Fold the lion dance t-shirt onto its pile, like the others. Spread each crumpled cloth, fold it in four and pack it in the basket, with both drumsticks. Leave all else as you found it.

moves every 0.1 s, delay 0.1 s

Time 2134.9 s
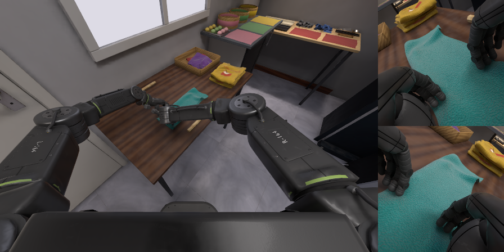C554 R481641360485598513552497585049t513509604i518569605m503570605r489570602l477571591e541571307 L463642373520597485430504429048t513491604i518430605m503431605r489430602l477428591e412574299 E500554

L502504498
hold
R501501500
R501501500 Lm501499500
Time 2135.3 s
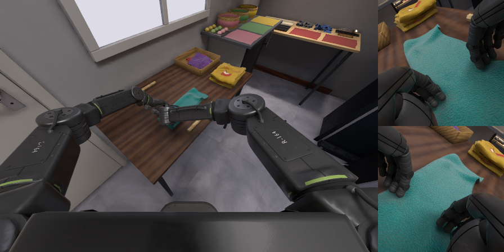C554 R481641360485598513552497585049t513509604i518569605m503570605r489570602l477571591e541571308 L464642373520597485430504429048t513491604i518430605m503431605r489430602l477428591e413575300 E500554

hold
Rt500501500 Lt500499500
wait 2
R501501499
Lm500499501
hold
R500501500 Lm499499501
hold
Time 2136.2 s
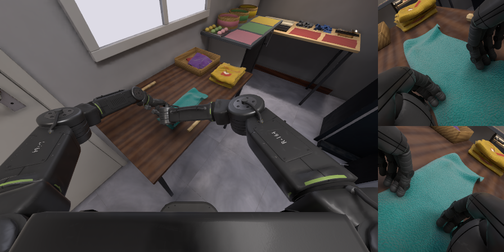C554 R481642360485598513552497585048t513509604i518569605m503570605r489570602l477571591e541571308 L464642373520597485430504429048t512491604i518430605m504430605r489430602l477428591e413575300 E500554

R500502500
hold
Lt501498500
hold
Rm500500501
Lm500499501
hold
Lt500499501
Rt501501500
hold
